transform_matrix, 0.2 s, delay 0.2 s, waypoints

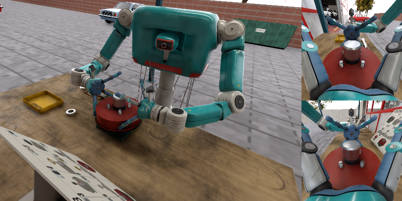R 423 -104 148, 10 99 -8, 69 -13 -72, 126, tips 0 -105 99, 104 0 101, 0 105 99, -105 0 99. L 431 -15 149, -10 -99 -7, -71 2 71, 126, tips 0 105 99, 104 0 100, 0 -105 100, -105 0 99. Base. Camera 872 271 488, -78 -33 -53, -44 89 9
right matrix: 0.720 0.687 0.101 0.423 -0.017 -0.128 0.992 -0.104 0.694 -0.715 -0.080 0.148; gripper: 0.126; thumb: 0.000 -0.105 0.099; index: 0.104 0.000 0.101; middle: 0.000 0.105 0.099; ring: -0.105 0.000 0.099
left matrix: 0.702 -0.705 -0.099 0.431 -0.122 0.018 -0.992 -0.015 0.701 0.709 -0.073 0.149; gripper: 0.126; thumb: 0.000 0.105 0.099; index: 0.104 0.000 0.100; middle: 0.000 -0.105 0.100; ring: -0.105 0.000 0.099
base: 0.000 0.000 0.000

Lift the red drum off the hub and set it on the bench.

right matrix: 0.715 0.692 0.100 0.424 -0.036 -0.107 0.994 -0.090 0.698 -0.714 -0.051 0.150; thumb: 0.000 -0.105 0.100; index: 0.106 0.000 0.099; middle: 0.000 0.106 0.099; ring: -0.106 0.000 0.099
left matrix: 0.702 -0.705 -0.099 0.429 -0.112 0.028 -0.993 -0.031 0.703 0.708 -0.060 0.150; thumb: 0.000 0.104 0.100; index: 0.105 0.000 0.099; middle: 0.000 -0.105 0.099
base: -0.001 0.000 0.001
